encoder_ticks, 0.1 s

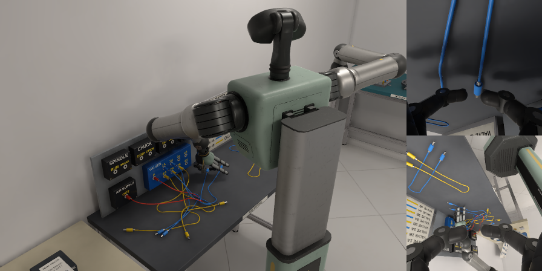R joints 67 102 -70 100 -82 39 -81, 344 -496 333, 8 57 -82, -99 14 0, 16, tips 0 -18 129, 23 101 130, 0 16 131, -23 102 129. L joints 64 13 -102 72 -40 -20 8, 569 -46 28, 25 -30 -92, 66 75 -6, 16, tips 0 17 129, 23 -103 129, 0 -16 130, -23 -102 129. Torso joints 875. Base. Camera -783 778 1077, 76 -45 -47, -52 -85 -2
2807,3205,1257,3182,1119,2489,1128,16,0,-18,129,23,101,130,0,16,131,-23,102,129,2776,2197,888,2864,1594,1824,2138,16,0,17,129,23,-103,129,0,-16,130,-23,-102,129,875,0,0,2048

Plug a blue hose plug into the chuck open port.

2807,3205,1257,3182,1119,2488,1128,16,0,-18,129,23,103,129,0,16,131,-23,102,130,2767,2192,883,2846,1606,1830,2127,16,0,18,129,23,-103,129,0,-17,131,-23,-102,130,875,0,0,2048
